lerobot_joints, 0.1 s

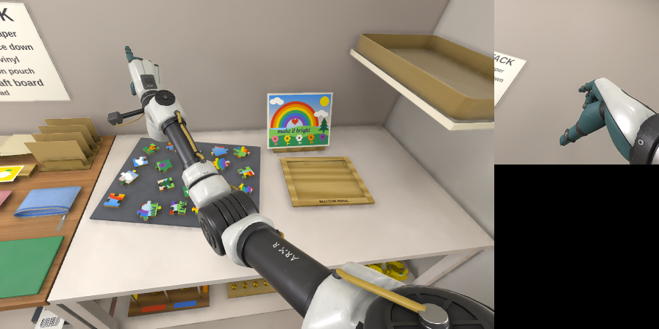R joints 60 1 59 96 5 -86, 853 -190 289, 97 1 -23, 23 -17 96, 72, tips 15 -12 123, 16 105 124, 6 44 74, -10 40 67, -22 39 60. Torso joints 275. Base. Head -35 38. Camera 109 -52 579, 58 -45 -68, -58 -81 5
{"j1.pos": 60.1, "j2.pos": 1.3, "j3.pos": 58.9, "j4.pos": 95.6, "j5.pos": 4.6, "j6.pos": -86.1, "grip.pos": 75, "thumb_x.pos": 15.1, "thumb_y.pos": -12.3, "thumb_z.pos": 123.0, "index_x.pos": 15.6, "index_y.pos": 105.5, "index_z.pos": 123.8, "middle_x.pos": 5.9, "middle_y.pos": 43.9, "middle_z.pos": 74.0, "ring_x.pos": -10.2, "ring_y.pos": 39.8, "ring_z.pos": 66.6, "little_x.pos": -21.6, "little_y.pos": 38.9, "little_z.pos": 60.3, "t1.pos": 275.4, "forward.pos": 0.0, "left.pos": 0.0, "turn_left.pos": 0.0, "pan.pos": -35.4, "tilt.pos": 38.4}

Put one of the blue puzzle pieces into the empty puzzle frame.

{"j1.pos": 60.2, "j2.pos": 3.0, "j3.pos": 56.8, "j4.pos": 79.9, "j5.pos": -10.0, "j6.pos": -70.1, "grip.pos": 75, "thumb_x.pos": 14.9, "thumb_y.pos": -12.0, "thumb_z.pos": 123.1, "index_x.pos": 15.8, "index_y.pos": 105.6, "index_z.pos": 124.2, "middle_x.pos": 6.0, "middle_y.pos": 43.9, "middle_z.pos": 73.9, "ring_x.pos": -10.4, "ring_y.pos": 39.9, "ring_z.pos": 67.0, "little_x.pos": -21.4, "little_y.pos": 38.9, "little_z.pos": 60.2, "t1.pos": 275.4, "forward.pos": -0.1, "left.pos": -0.3, "turn_left.pos": 0.0, "pan.pos": -35.4, "tilt.pos": 38.4}
